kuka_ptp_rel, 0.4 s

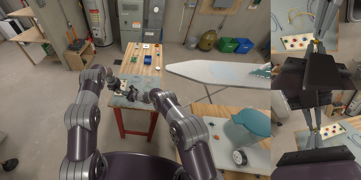R joints -23 59 35 52 122 45 14, 591 178 88, 42 82 -38, 90 -34 26, 5. L joints 9 54 18 59 19 44 -132, 608 222 81, 14 -20 -97, -92 33 -21, 18. Torso joints 771. Camera 22 12 792, 65 8 -75, 13 -99 0

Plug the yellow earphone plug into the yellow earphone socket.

R: PTP_REL {A1 -0.45, A2 0.37, A3 -0.21, A4 -0.39, A5 0.31, A6 -0.34, A7 0.09}
R: GRIP(0.3)
L: GRIP(0.4)
